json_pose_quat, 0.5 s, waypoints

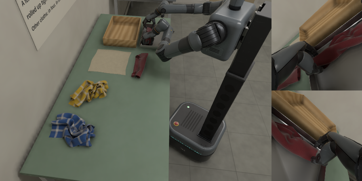R 719 -241 36, 5 1 -100, 87 49 5, 38, tips 17 20 123, 26 71 124, 6 79 124, -13 40 67. L 591 -29 21, 1 0 -100, -87 -49 0, 34, tips 17 -19 124, 26 -70 125, 6 -68 125, -13 -40 67. Base. Camera -156 1144 963, 40 -55 -73, -80 -60 1
{"right": {"position": [0.719, -0.241, 0.036], "rotation": [0.020, 0.505, 0.863, 0.020], "gripper": 0.038, "thumb": [0.017, 0.020, 0.123], "index": [0.026, 0.071, 0.124], "middle": [0.006, 0.079, 0.124], "ring": [-0.013, 0.040, 0.067]}, "left": {"position": [0.591, -0.029, 0.021], "rotation": [0.000, -0.862, 0.507, -0.004], "gripper": 0.034, "thumb": [0.017, -0.019, 0.124], "index": [0.026, -0.070, 0.125], "middle": [0.006, -0.068, 0.125], "ring": [-0.013, -0.040, 0.067]}, "base": [0.000, 0.000, 0.000]}

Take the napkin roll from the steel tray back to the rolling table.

{"right": {"position": [0.715, -0.241, 0.019], "rotation": [-0.002, 0.502, 0.865, -0.001], "gripper": 0.028, "thumb": [0.017, 0.026, 0.123], "index": [0.025, 0.064, 0.124], "middle": [0.006, 0.077, 0.125]}, "left": {"position": [0.594, -0.029, 0.019], "rotation": [0.000, -0.862, 0.507, -0.002], "gripper": 0.011, "thumb": [0.017, -0.031, 0.123], "index": [0.024, -0.057, 0.124], "middle": [0.006, -0.056, 0.124], "ring": [-0.013, -0.040, 0.066]}, "base": [0.000, 0.000, -0.001]}
